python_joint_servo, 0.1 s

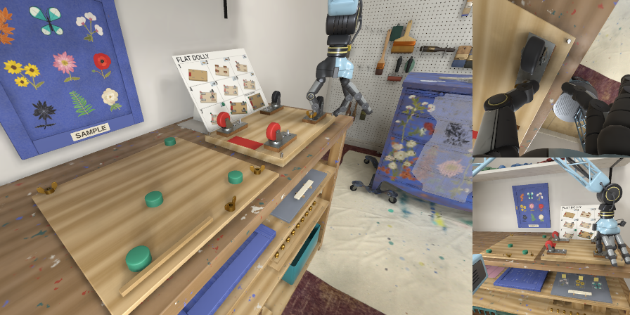R joints 26 49 -43 101 44 49 79, 434 -537 73, 0 -1 -100, -98 -18 0, 43, tips 0 -35 176, 30 125 157, 0 30 178, -30 124 157. Torso joints 497. Base. Camera 357 304 321, 42 -77 -48, -89 -46 -4
arm.servo_j([0.454, 0.862, -0.751, 1.764, 0.772, 0.854, 1.379])
arm.gripper.move(0.043)
arm.move_thumb(0.000, -0.035, 0.176)
arm.move_index(0.030, 0.125, 0.157)
arm.move_middle(0.000, 0.030, 0.178)
arm.move_ring(-0.030, 0.124, 0.157)
torso.move(0.497)
base.move(0.000, 0.000, 0.000)

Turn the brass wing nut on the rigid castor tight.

arm.servo_j([0.423, 0.841, -0.751, 1.810, 0.771, 0.832, 1.382])
arm.gripper.move(0.038)
arm.move_thumb(0.000, -0.031, 0.176)
arm.move_index(0.030, 0.124, 0.157)
arm.move_middle(0.000, 0.031, 0.178)
